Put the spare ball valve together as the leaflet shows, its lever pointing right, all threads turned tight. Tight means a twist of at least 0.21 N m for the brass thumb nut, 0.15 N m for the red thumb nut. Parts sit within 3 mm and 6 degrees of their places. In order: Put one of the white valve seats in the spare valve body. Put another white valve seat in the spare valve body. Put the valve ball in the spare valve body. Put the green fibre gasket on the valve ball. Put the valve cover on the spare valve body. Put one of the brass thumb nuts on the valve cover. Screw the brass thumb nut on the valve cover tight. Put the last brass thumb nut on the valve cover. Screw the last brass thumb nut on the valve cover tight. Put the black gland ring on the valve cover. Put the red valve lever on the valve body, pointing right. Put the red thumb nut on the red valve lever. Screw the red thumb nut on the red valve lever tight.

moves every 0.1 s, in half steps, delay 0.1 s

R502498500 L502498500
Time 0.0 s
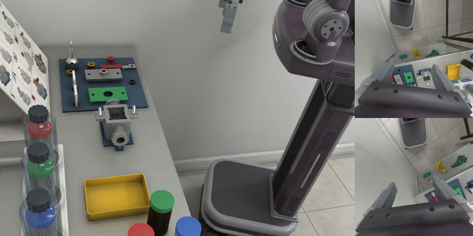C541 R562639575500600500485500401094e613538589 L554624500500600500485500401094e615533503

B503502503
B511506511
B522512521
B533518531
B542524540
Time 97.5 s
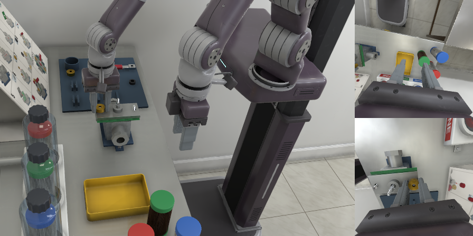C541 R471686466500600500402500479026e511587504 L525649402501600499526499403043e560542438

R506498502500546500500
R506498502498548498500
R506498504498546498500
R502498504500482502500
hold
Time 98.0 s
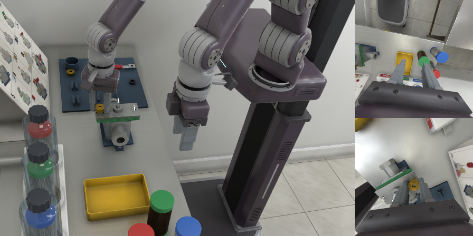C541 R471686466499600500400499494027e511586504 L525649402501600499526499403043e560542438

R502498502502484500500
hold
hold
R502498502498518500500
R502498502498532500500
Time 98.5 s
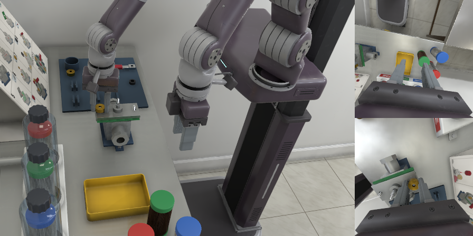C541 R471686466499600500400499500028e511587504 L525649402501600499526499403043e560542438

R502498502500526500500
hold
hold
R502498502498502500511
hold
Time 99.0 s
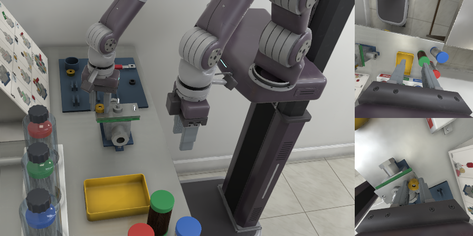C541 R471686466500600500400500508039e511587504 L525649402501600499526499403043e560542438

hold
hold
R502496502
R502486504
R500472504500498500500
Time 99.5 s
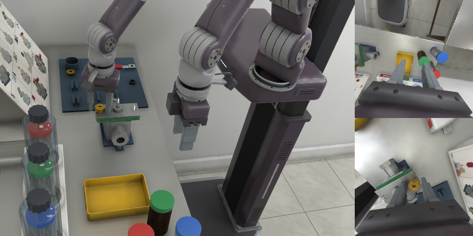C541 R471685466500600500400500508039e511586504 L525649402501600499526499403043e560542438

R496460512500486500500
R490454524500468500500
R482470542502444500500
R474492556502422500500
R470510566500408500500
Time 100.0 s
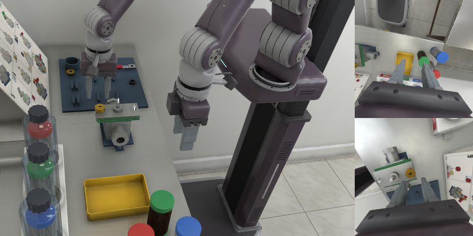C541 R467678474499600500405500469039e510579510 L525649402500600499526499403043e560542438

R466516572500400500503
R466518574502396500500
R466518574502396502500
R466518572500396502500
R466518572500396500500
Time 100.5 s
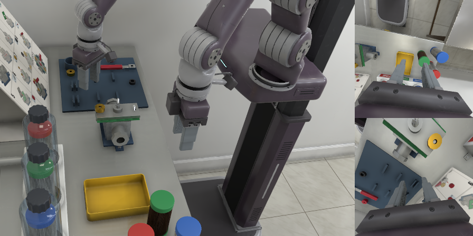C541 R457684495499600499479499402042e503580520 L525649402500600499526499403043e560542438

R468520574502396500500
R466520574502396502500
R466520574502394502500
R466518572502394502500
R466518572502396502500
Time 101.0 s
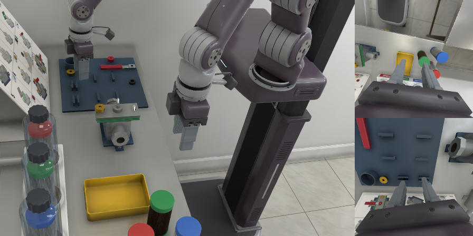C541 R448689513500600500562500422042e496584530 L525649402501600499526499403043e560542438

R466520572502396500503
R466518572500396500500
R468520570500398502500
R472528562502412502500
R478538548502430502500
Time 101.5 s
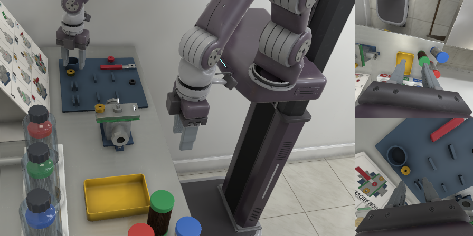C541 R438696532501600500600499508045e490592541 L525649402500600499526499403043e560542438

R488536528500458502500
R496528512500482502500
R500516504
R502504500
hold
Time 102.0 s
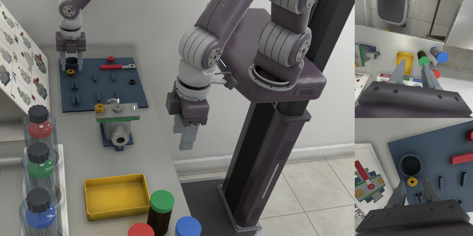C541 R437702535500600499598500522045e488598543 L525649402501600499526499403043e560542438

hold
hold
hold
R502498500
hold
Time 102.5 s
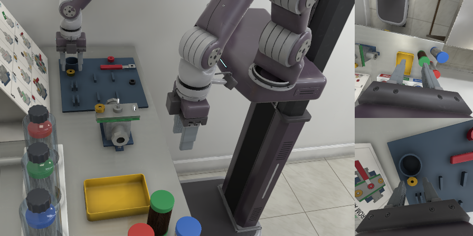C541 R437702534500600499598500522045e488598543 L525649402501600499526499403043e560542438

R502498500
hold
hold
R500502500
R498508500
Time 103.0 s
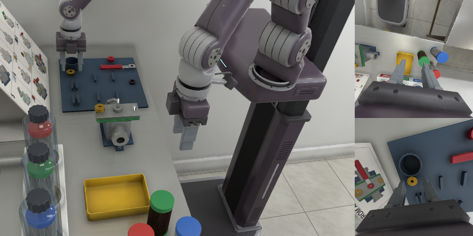C541 R437702534500600499598500522045e488598542 L525649402501600499526499403043e560542438

R496516502
R496520502
R500518502
R502512500
hold
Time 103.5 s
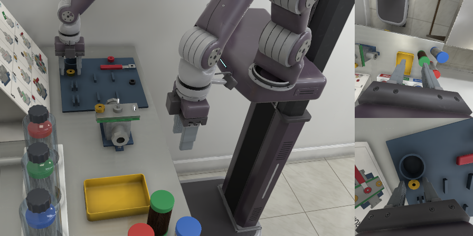C541 R436707534500600499598500522045e487603542 L525649402501600499526499403043e560542438

hold
R502498502500500500460
R502498502500500500460
R500498502500500500472
hold
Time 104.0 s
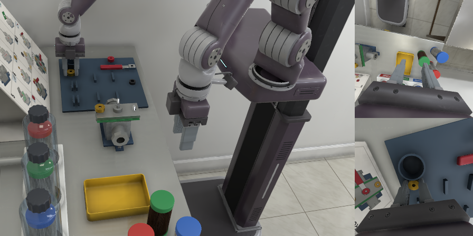C541 R436707534500600500598500522026e487603542 L525649402501600499526499403043e560542438

hold
hold
R502486500
R506470498500498500500
R516452488500488500500
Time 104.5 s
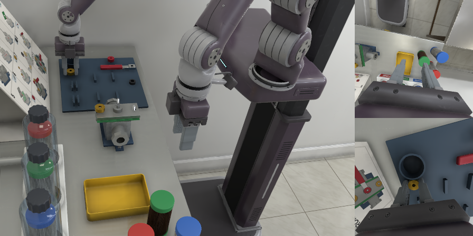C541 R436704534500600500598500522026e488600542 L525649402501600499526499403043e560542438

R530440472500474500500
R550446448502456500500
R570458430502440500500
R580464418500430498500
R584466416500426498500
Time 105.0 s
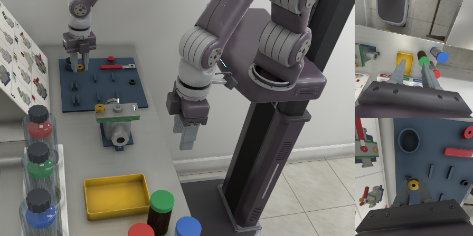C541 R450692519499600500579500561026e496584533 L525649402501600499526499403043e560542438

R586468414500426498500
R586468414500426498500
R586468414500426498500
R586468414498426498500
R586468416498424498500
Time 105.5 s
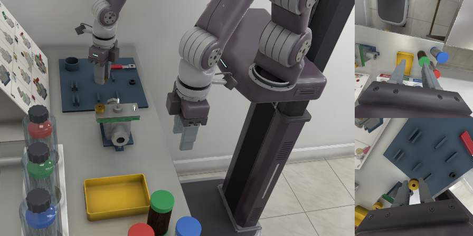C541 R472684496499600501522500597026e510573520 L525649402501600499526499403043e560542438

R586468418500426498500
R582468420500430498500
R576474424500434498500
R560488440498446498500
R544506458498460498500
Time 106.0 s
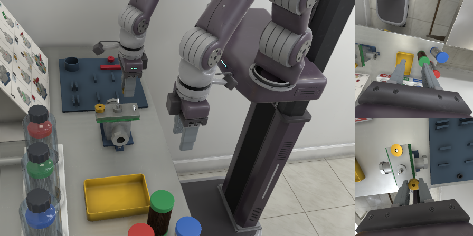C541 R492677476499600501462499593026e523568510 L525649402501600499526499403043e560542438

R526520476498478500500
R512524490498490500500
R504516500
R502504502500500500500
hold
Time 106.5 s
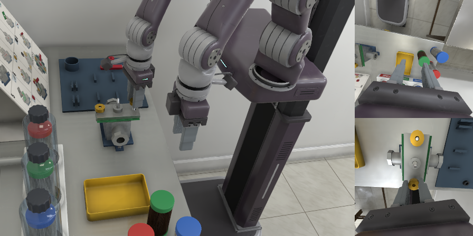C541 R495682472500600500453500588026e524571507 L525649402501600499526499403043e560542438

hold
hold
R502500504
R502504504
R502506504
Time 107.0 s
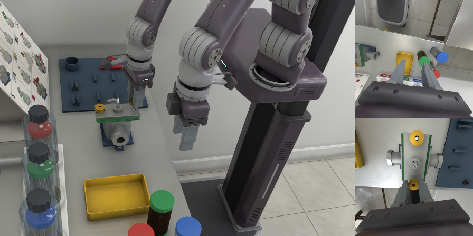C541 R495682473500600500453500588026e524572507 L525649402501600499526499403043e560542438

R502504502
R502502502
R502504502
R502506504
R502508502
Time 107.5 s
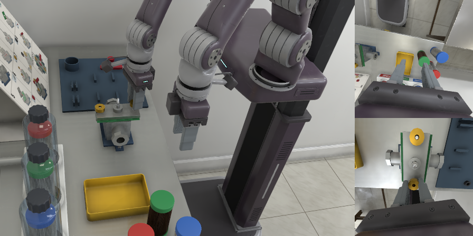C541 R495684473500600500453500588026e523573506 L525649402501600499526499403043e560542438

R502506502
R502506502
hold
R502498502
hold
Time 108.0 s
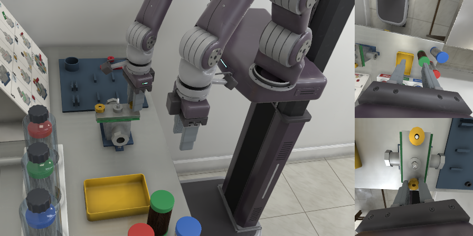C541 R495685473500600500453500588026e523574506 L525649402501600499526499403043e560542438

hold
hold
hold
R502498502500508500500
R502498502500548500500
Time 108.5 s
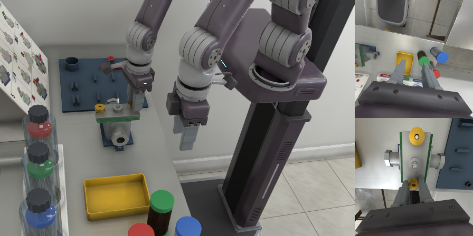C541 R495685473500600500459499591026e523574506 L525649402501600499526499403043e560542438

R502498502500592500500
R502498502500612500500
R502498502498614500500
R502498504498616500500
R502498504500616500500
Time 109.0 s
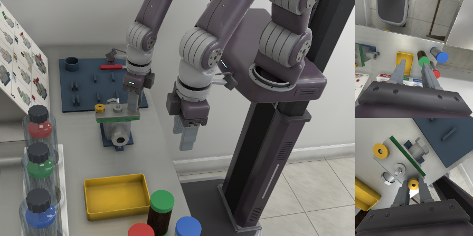C541 R495685472500600500548500588026e523574506 L525649402501600499526499403043e560542438

R502498504500616500500
R502498504500616500500
R502498506500616500500
R504498506500616500500
R504498506500616500500
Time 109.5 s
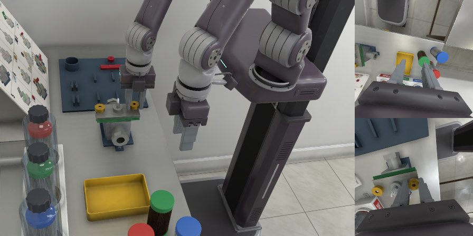C541 R495685472500600500599500488026e523574506 L525649402501600499526499403043e560542438

R504498506500616500500
R504498506500616500500
R504498506498616500500
R506498506498616500500
R506498504500616498500
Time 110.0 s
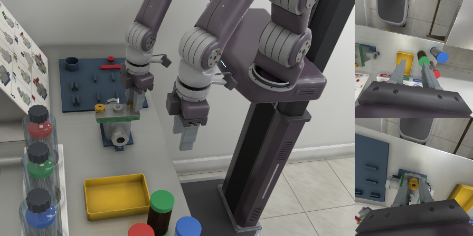C541 R495685472499600500536500407026e523573506 L525649402501600499526499403043e560542438

R506498504500616498500
R506498504500616498500
R506498504498616498500
R506498504498616500500
R506498502500616500500
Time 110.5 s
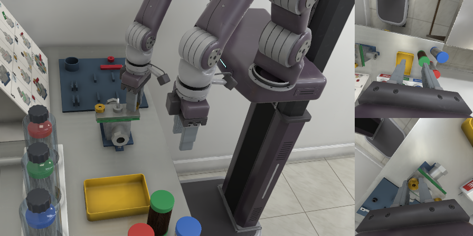C541 R495685473499600500443500418026e523574506 L525649402501600499526499403043e560542438

R506498502498616500500
R506498502498616500500
R506498502498616500500
R504498502498616500500
R504498502498608500500
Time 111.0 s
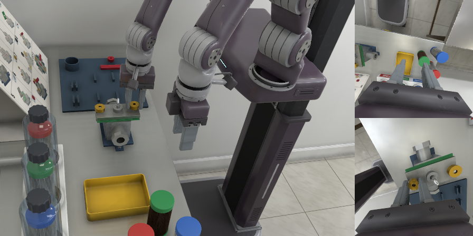C541 R495685473499600501401499512026e523574506 L525649402501600499526499403043e560542438

R504498502498568500500
hold
R504498502500504500500
hold
hold
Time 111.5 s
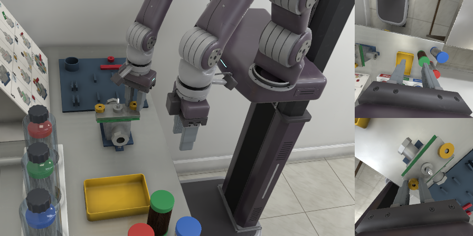C541 R495685473499600500409499542026e523574506 L525649402501600499526499403043e560542438

R504498502500498500511
hold
hold
hold
hold
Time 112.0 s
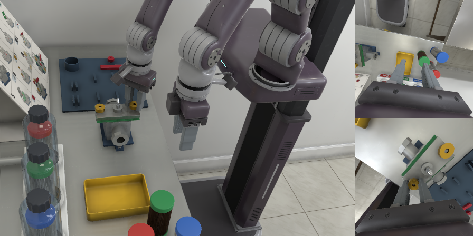C541 R495685473499600501409499541026e523574506 L525649402501600499526499403043e560542438

hold
R502498502500490500500
R500500502500450500500
R500500502500408500500
R500498502500386500500
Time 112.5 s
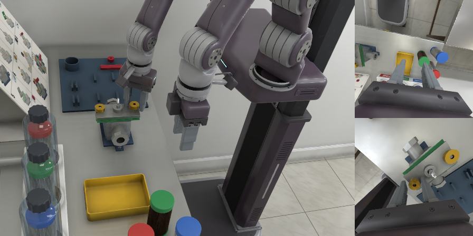C541 R495686473499600501400499496037e523574506 L525649402501600499526499403043e560542438

R502498502500382500500
R502498502500380500500
R502498502500380500500
R500498502500382500500
R500498504502382500500
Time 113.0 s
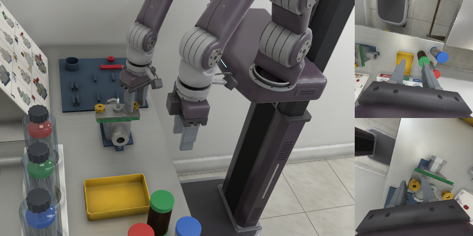C541 R495686473500600500459500409037e523574506 L525649402501600499526499403043e560542438

R502498504502382500500
R502498502500382500500
R502498502500382500500
R502500502500382500500
R502500502500380500500
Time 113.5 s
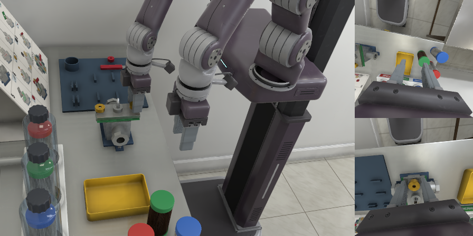C541 R496686473500600500554500416037e523574506 L525649402501600499526499403043e560542438

R500498502500380500500
R500498502502382500500
R502498502502382500500
R502498502500382500500
R502498504500382500500
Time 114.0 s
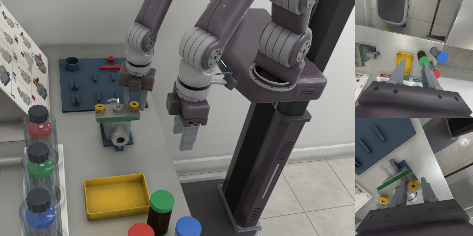C541 R495686472500600501599500511037e523574505 L525649402501600499526499403043e560542438

R502500504500382500500
R502500502500382500500
R500498502500380500500
R500498502500380500500
R502498502500382500500
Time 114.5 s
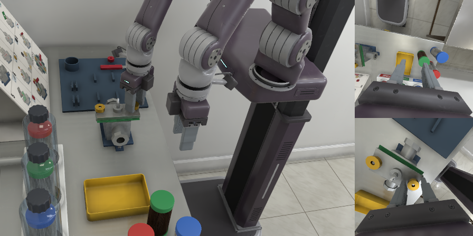C541 R495686473500600501523499597037e523574505 L525649402501600499526499403043e560542438

R502498502498382500500
R502498502498382500500
R500498504500390502500
R500498502500430502500
R502498502500482500463
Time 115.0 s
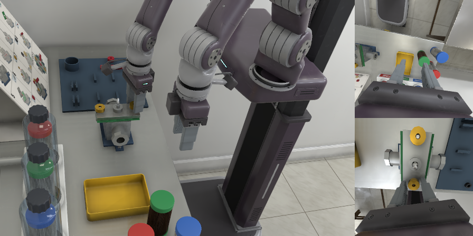C541 R495686473500600500443499582037e523574505 L525649402501600499526499403043e560542438

R502498502500546500500
R502500502498594500500
R502500502498614500500
R502500502500618500500
R502500504500620500500
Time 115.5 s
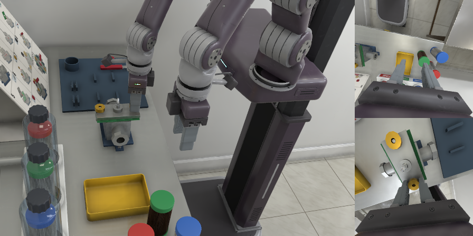C541 R495686472500600500517500599028e523574505 L525649402501600499526499403043e560542438

R502500504500620500500
R502500504500618498500
R502500504500618498500
R502500506500618500500
R502500506500618500500
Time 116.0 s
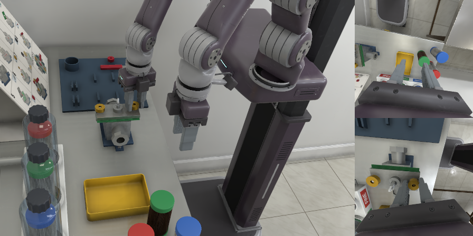C541 R495686472500600500598500519027e523574505 L525649402501600499526499403043e560542438

R504500504500618500500
R504498504500618500500
R504498504498618500500
R504498504498618500500
R504498504500620500500
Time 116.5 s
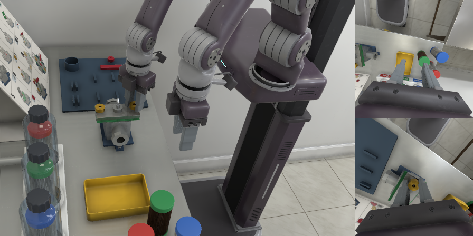C541 R495686472499600500569501428026e523574506 L525649402501600499526499403043e560542438

R504498504500620498500
R504498504498618498500
R504498504498618500500
R504498504498618500500
R504498504498618500500
